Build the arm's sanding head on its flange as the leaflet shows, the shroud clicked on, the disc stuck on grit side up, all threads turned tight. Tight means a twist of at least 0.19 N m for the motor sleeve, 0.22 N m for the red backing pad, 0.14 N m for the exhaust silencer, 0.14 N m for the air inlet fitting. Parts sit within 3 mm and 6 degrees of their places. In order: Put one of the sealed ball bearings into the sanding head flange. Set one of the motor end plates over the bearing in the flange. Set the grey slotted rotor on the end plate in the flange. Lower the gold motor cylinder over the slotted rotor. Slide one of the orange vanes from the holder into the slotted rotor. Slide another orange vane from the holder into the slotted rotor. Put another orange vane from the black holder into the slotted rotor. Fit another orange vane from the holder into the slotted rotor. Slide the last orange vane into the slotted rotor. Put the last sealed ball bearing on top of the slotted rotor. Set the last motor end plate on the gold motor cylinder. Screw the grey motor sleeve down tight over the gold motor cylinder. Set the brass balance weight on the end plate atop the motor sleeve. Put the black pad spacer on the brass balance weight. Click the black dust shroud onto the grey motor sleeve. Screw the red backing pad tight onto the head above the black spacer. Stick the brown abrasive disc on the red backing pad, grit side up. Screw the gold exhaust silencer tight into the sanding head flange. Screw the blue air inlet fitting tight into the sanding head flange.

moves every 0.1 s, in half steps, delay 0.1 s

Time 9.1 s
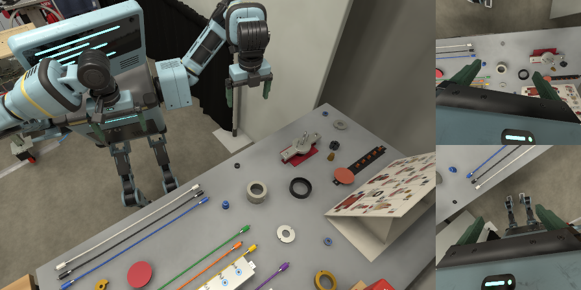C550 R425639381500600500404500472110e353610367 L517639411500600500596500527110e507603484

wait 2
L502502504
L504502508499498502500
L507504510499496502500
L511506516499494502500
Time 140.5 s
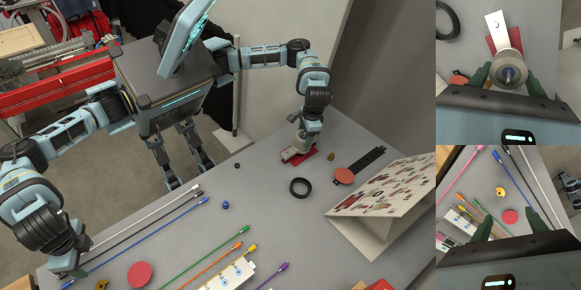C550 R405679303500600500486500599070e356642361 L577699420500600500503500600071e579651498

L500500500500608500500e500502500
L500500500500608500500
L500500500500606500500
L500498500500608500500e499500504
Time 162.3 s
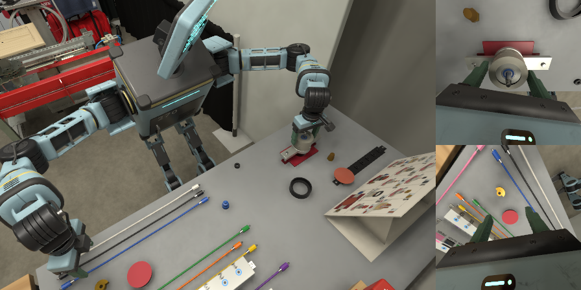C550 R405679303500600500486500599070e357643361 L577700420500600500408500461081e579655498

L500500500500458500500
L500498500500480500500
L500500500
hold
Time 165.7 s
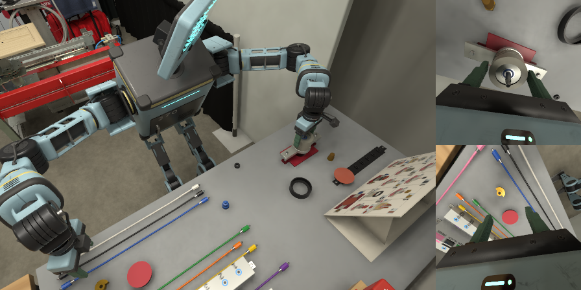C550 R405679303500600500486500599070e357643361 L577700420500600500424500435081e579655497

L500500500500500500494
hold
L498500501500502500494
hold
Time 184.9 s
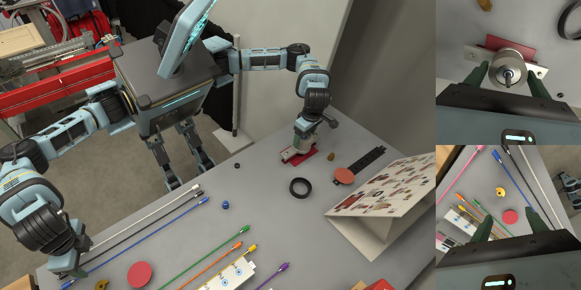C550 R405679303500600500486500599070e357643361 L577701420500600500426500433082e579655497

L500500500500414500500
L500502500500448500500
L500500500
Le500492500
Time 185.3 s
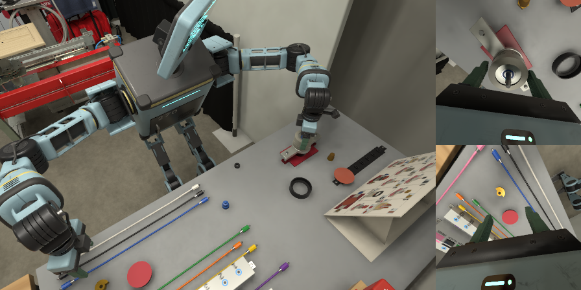C550 R405679303500600500486500599070e357643361 L577701420500600500472500404082e579655497

L500500500500500500494
L500500500
L500500500500500500494
hold
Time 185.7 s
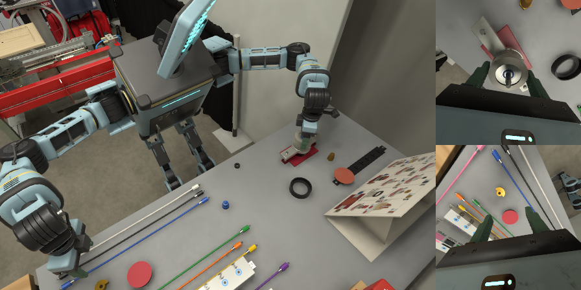C550 R405679303500600500486500599070e357643361 L577701420500600500475500403076e579654498

L500500500500500500494
hold
L500500500500508500500
L500500500500540500500
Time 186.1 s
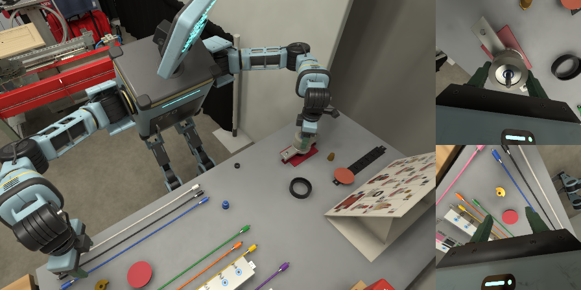C550 R405679303500600500486500599070e357643361 L577701420500600500475500403071e579654498

L500500500500576500500
L500500500500592500500
L498500501500596500500e500498500
L498500501500598500500
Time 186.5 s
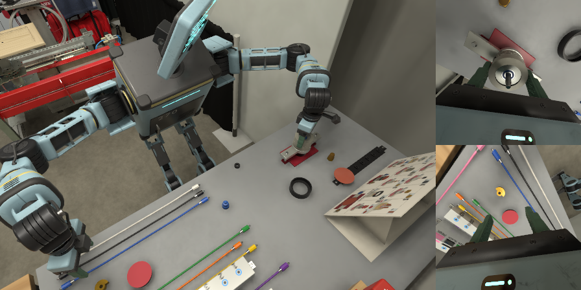C550 R405679303500600500486500599070e357643361 L577701420500600500443499418071e579655497

L500500500500588500500
L500500500500556500500
L500500500500524500500
hold
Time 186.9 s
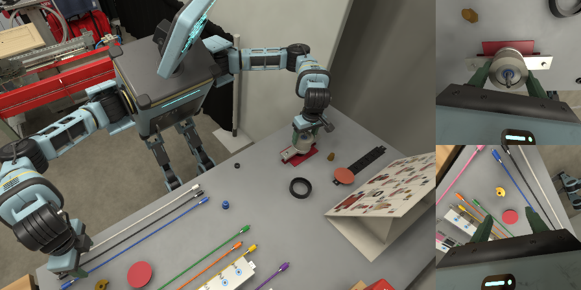C550 R405679303500600500486500599070e356642361 L577701421500600500405500470071e579655497

L500500500500502500504
L500500500500500500511
hold
hold
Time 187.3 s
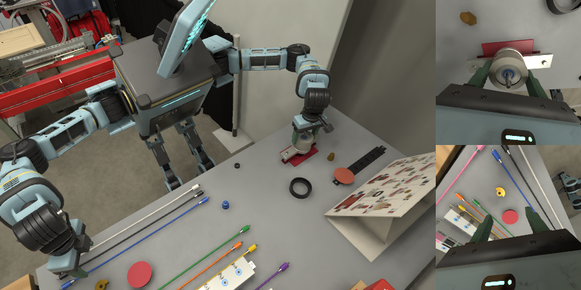C550 R405679303500600500486500599070e356642361 L577701420500600500404500473077e579655497

hold
L500500500500494500500
L500500500500462500500
L500500500500428500500e500494500
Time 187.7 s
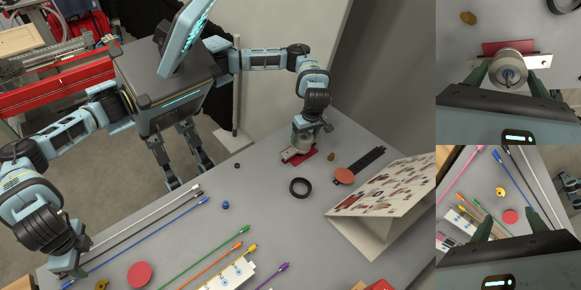C550 R405679303500600500486500599070e356642361 L577701420500600500404500471081e579655497

L500500500500410500500
L500498500500408500500
L500500500500410500500e500496500
L500500500500414500500
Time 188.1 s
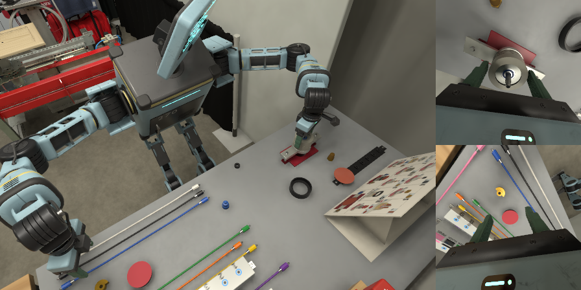C550 R405679303500600500486500599070e356643361 L577701420500600500438500421081e579655497

L500500500500446500500
L500502500500482500500
L500500500
L500500500500500500494
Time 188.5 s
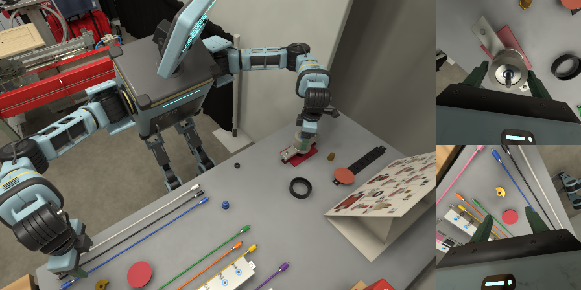C550 R405679303500600500486500599070e356642361 L577701420500600500475500403081e579655497

hold
L500500500500500500494
L500500500500500500494
hold
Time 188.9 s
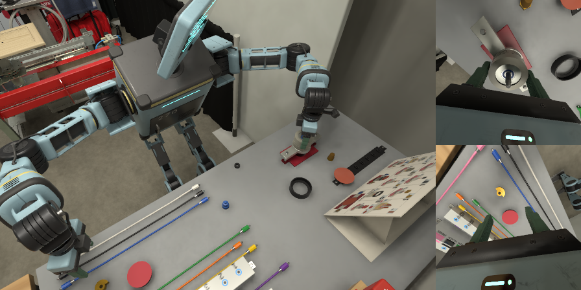C550 R405679303500600500486500599070e356642361 L577701420500600500476500403074e579655497

L500500500500500500494
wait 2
L500500500500508500500
L500500500500540500500
L500500500500578500500e500496500
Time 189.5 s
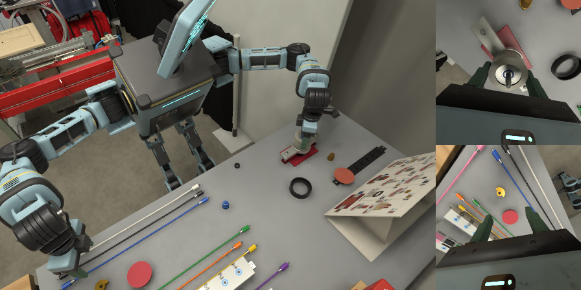C550 R405679303500600500486500599070e356642361 L577701420500600500471500404071e579655498

L498500501500594500500
L500500500500594500500
L500500500500596500500
L500500500500590500500
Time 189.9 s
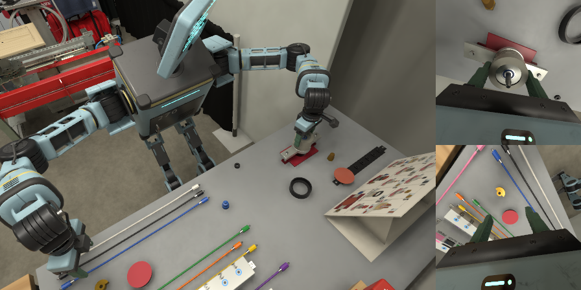C550 R405679303500600500486500599070e356642361 L577701420500600500424500435071e579655497

L500500500500558500500
L500500500500524500500e500494500
hold
L500500500
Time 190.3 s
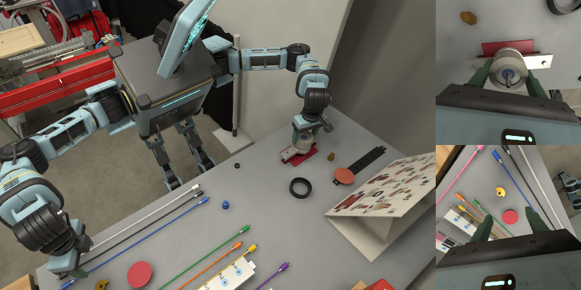C550 R405679303500600500486500599070e356642361 L577701420500600500404500472071e579655498

L500500500500502500511
hold
hold
hold
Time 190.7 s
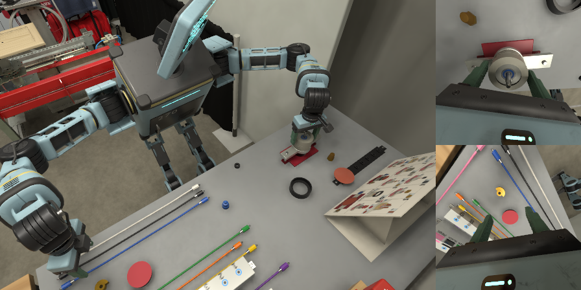C550 R405679303500600500486500599070e356642361 L577701421500600500404500473082e579655498

L500500500500494500500
L500500500500460500500
L500500500500426500500
L500500500500412500500e500496500
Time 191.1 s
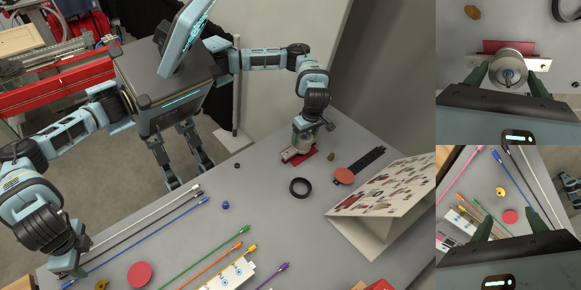C550 R405679303500600500486500599070e356642361 L577701421500600500408500461082e579655498

L500500500500410500500
L500500500500410500500
L500500500500416500500e500496500
L500500500500448500500
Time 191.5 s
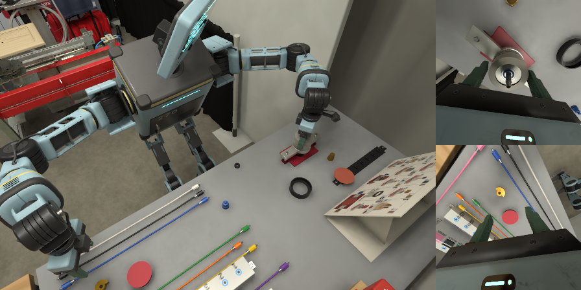C550 R405679303500600500486500599070e356642361 L577701421500600500461500408082e579655498

hold
hold
L500500500500500500494
hold
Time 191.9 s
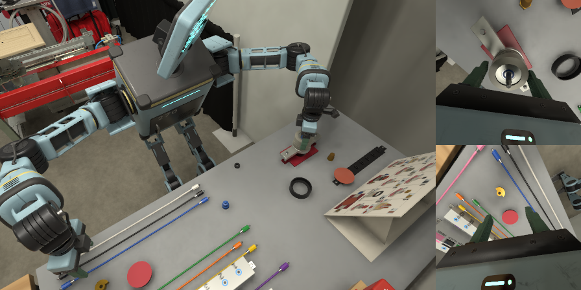C550 R405679303500600500486500599070e356642361 L577701421500600500475500403082e579654498

L500500500500500500494
L500500500500500500494
L500500500500500500494
hold
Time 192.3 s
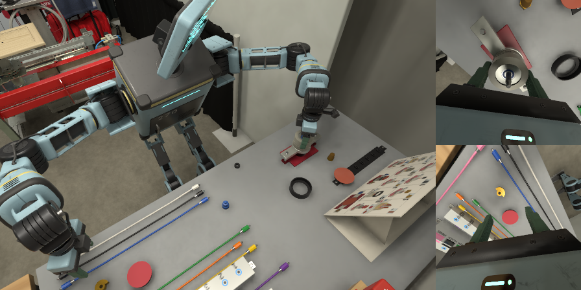C550 R405679303500600500486500599070e356642361 L577701420500600500475500403071e579654498

L500500500500508500500
L500500500500540500494
L500500500500574500500
L498500501500594500500e500498500
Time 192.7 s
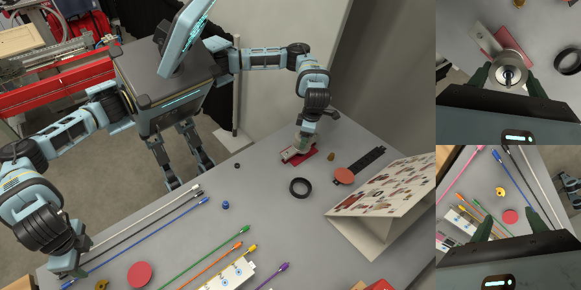C550 R405679303500600500486500599070e356642361 L577701420500600500458500409071e579655498

L500500500500598500500
L500500500500598500500
L500500500500590500500
L498500501500558500500
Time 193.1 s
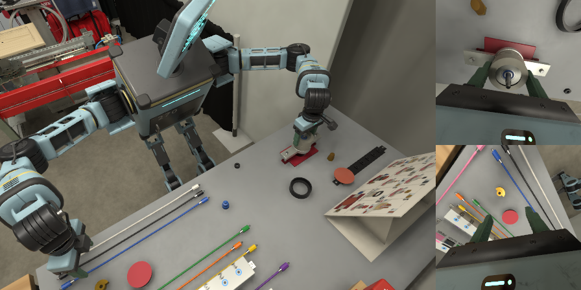C550 R405679303500600500486500599070e356642361 L577701420500600500414500449071e579655497

L498500501498524501500
hold
L500500500500502500500
L500500500500502500511
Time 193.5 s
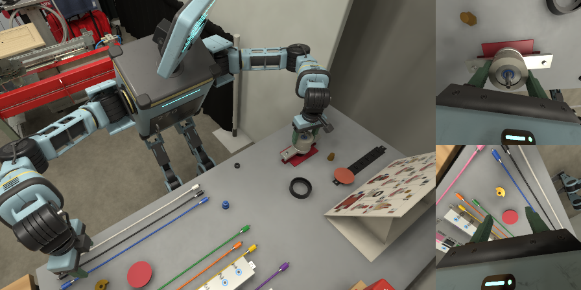C550 R405679303500600500486500599070e356642361 L577701420500600500404500473070e579656497

hold
hold
hold
L500500500500494500500
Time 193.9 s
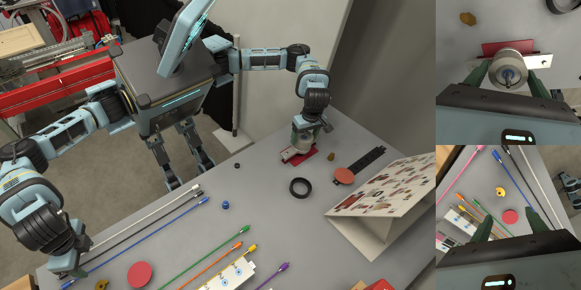C550 R405679303500600500486500599070e356642361 L577701420500600499404500474081e579656497

L500500500500460500500e500494500
L500500500500426500500
L500500500500412500500
L500500500500408500500e500494500
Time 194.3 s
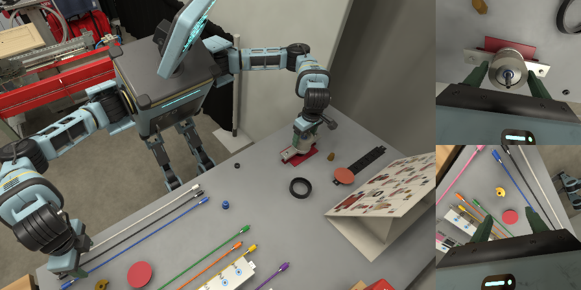C550 R405679303500600500486500599070e356642361 L577701420500600500420500439081e579655498

L500500500500410500500
L500498500500416500500
L500500500500448500500
hold
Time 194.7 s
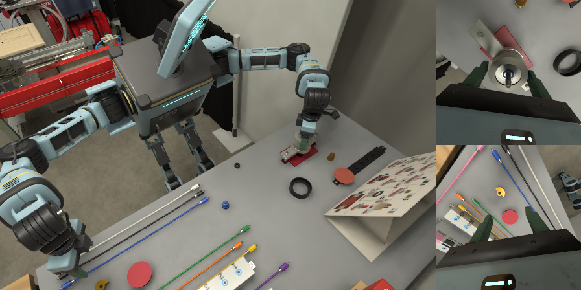C550 R405679303500600500486500599070e356642361 L577701420500600500467500406081e579655498

hold
L500500500500500500494
hold
L500500500500500500494
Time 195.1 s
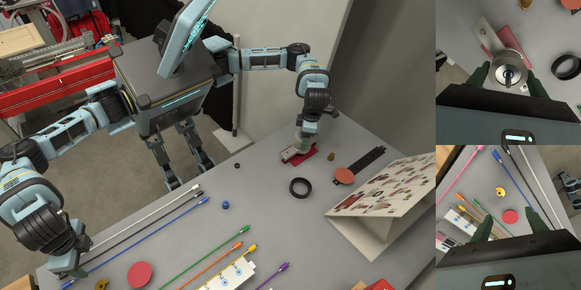C550 R405679303500600500486500599070e356642361 L577701420500600500475500403075e579655498

hold
L500500500500500500494
hold
L500500500500508500500
L500500500500540500500
L500500500500578500500e500498500
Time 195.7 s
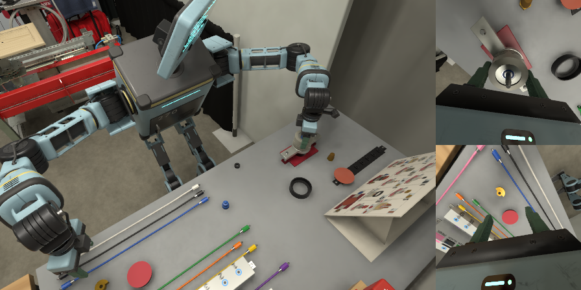C550 R405679303500600500486500599070e356642361 L577701420500600500475500403071e579655498

L498500501500594500500
L500500500500596500500
L502500499500598500500
L500500500500592500500e500496500
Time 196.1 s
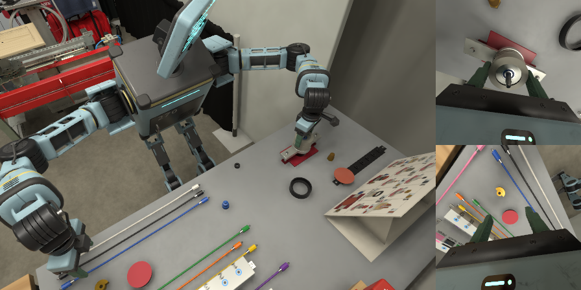C550 R405679303500600500486500599070e356642361 L577701421500600500430500428071e579655497

L500500500500558500500
hold
hold
hold
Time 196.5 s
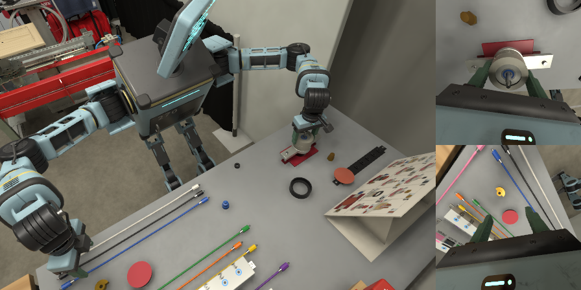C550 R405679303500600500486500599070e356642361 L577701420500600500404500473071e579655497

L500500500500502500511
hold
hold
hold
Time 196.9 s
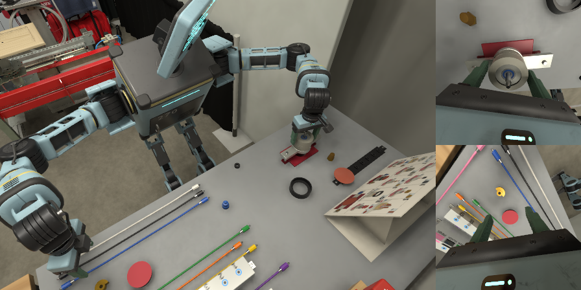C550 R405679303500600500486500599070e356642361 L577701420500600500404500474081e579655497

L500500500500478500500
L500500500500442500500
L500500500500418500500
L500500500500410500500
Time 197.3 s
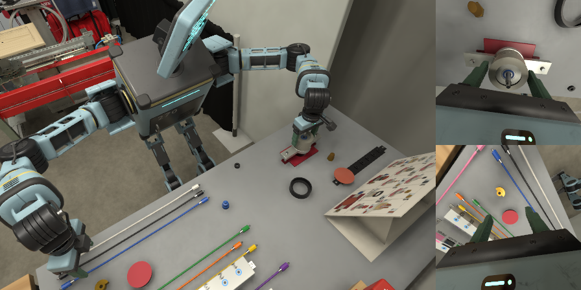C550 R405679303500600500486500599070e356642361 L577701420500600500415500447081e579655497

L500500500500410500500e500494500
L500502500500408500500
L500500500500428500500
L500500500500466500500
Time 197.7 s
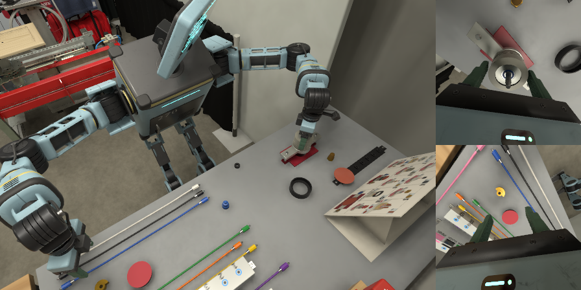C550 R405679303500600500486500599070e356642361 L577701420500600500467500406081e579655497

hold
hold
L500500500500500500494
hold
L500500500500502500494
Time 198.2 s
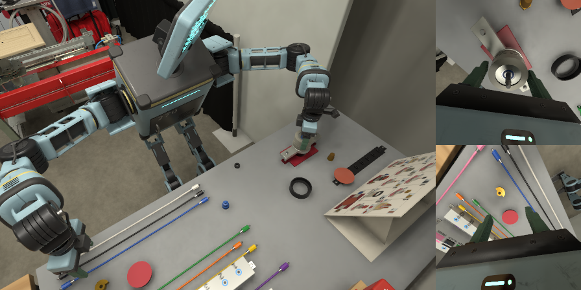C550 R405679303500600500486500599070e356642361 L577701420500600500475500403080e579655497

L500500500500502500494
hold
L500500500500500500494
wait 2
L500500500500520500500
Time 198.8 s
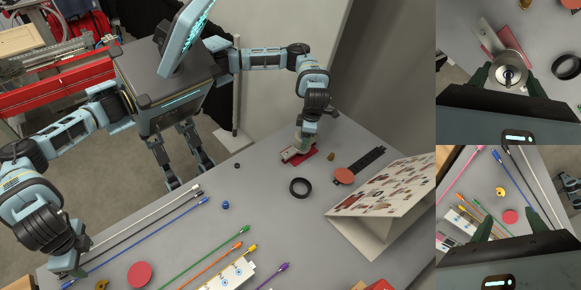C550 R405679303500600500486500599070e356642361 L577701420500600500475500403071e579655497

L500500500500558500500e500496500
L498500501500588500500
L500500500500594500500
L500500500500596500500
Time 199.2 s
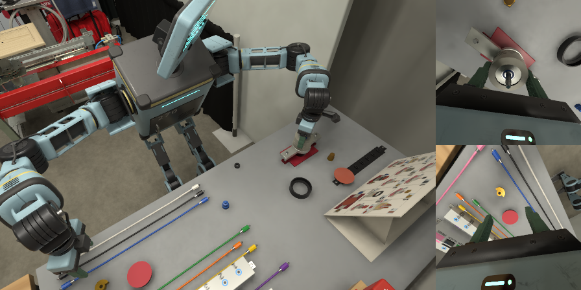C550 R405679303500600500486500599070e356642361 L577701420500600500443500418071e579655498

L502500499500596500500e500502500
L501502497498574501500
L501502497500540500500
L500502500
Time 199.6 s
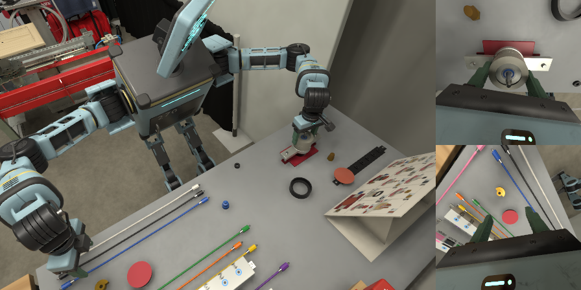C550 R405679303500600500486500599070e356642361 L577701421500600499405500467071e579655498

L500502500500504500494
hold
hold
hold
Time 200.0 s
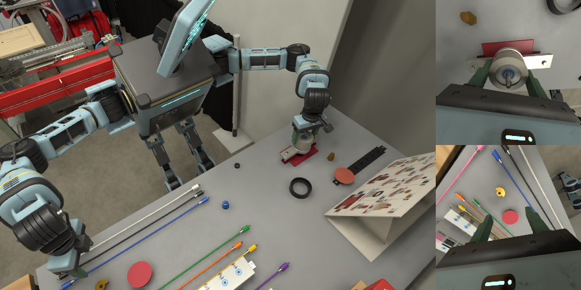C550 R405679303500600500486500599070e356642361 L577701420500600500404500473070e579656497

hold
L500502500500502500490
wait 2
L500502500500506500500
L500502500500524500500
L500500500500538500500
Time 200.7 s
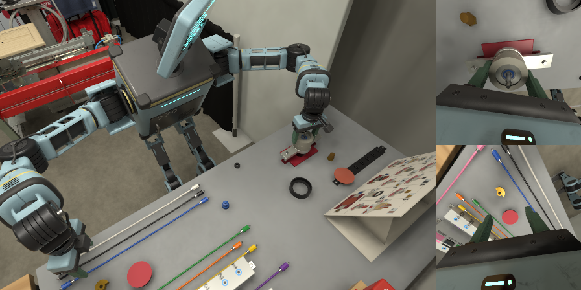C550 R405679303500600500486500599070e356642361 L577701420500600499403500475070e579656498

L500500500500534500500
L500500500500520500490
L500500500500512500490
L500500500500510500490
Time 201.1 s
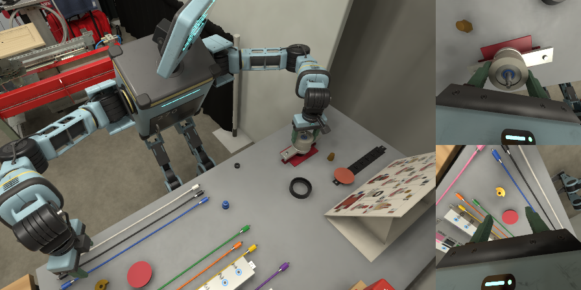C550 R405679303500600500486500599070e356642361 L577701420500600500401500488071e579656497

hold
hold
R499516496500536500480 L500500500500506500511
R496532493500572500500 L500496500
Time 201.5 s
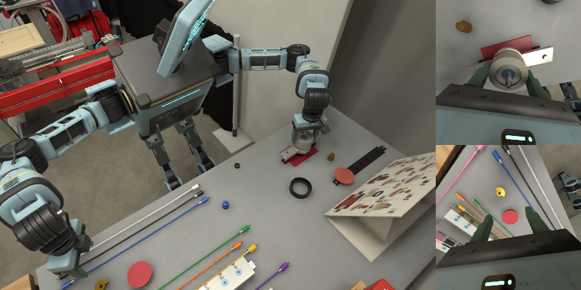C550 R405679303500600500490500599070e356642361 L577701420500600500401500489071e579656497

R495540491500584500500 L500468500e499480498
R495540491500584500500 L499436496
R495538491500584500500e499508498 L494418487
R495538491500586500500e498502501 L487418475500498500500
